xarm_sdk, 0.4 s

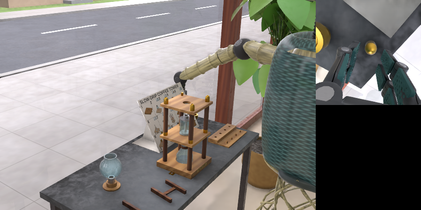R 887 -600 40, -1 0 -100, 96 27 -1, 42. Base. Camera -118 1305 919, 49 -79 -36, -85 -53 1
arm.set_servo_cartesian([887.2, -600.5, 40.3, -179.6, 0.0, 105.7])
arm.set_gripper_position(318)
base.move(0.0, 0.0, 0.0)

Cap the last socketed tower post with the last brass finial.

arm.set_servo_cartesian([887.2, -599.7, 20.1, -179.5, -0.1, 105.8])
arm.set_gripper_position(14)
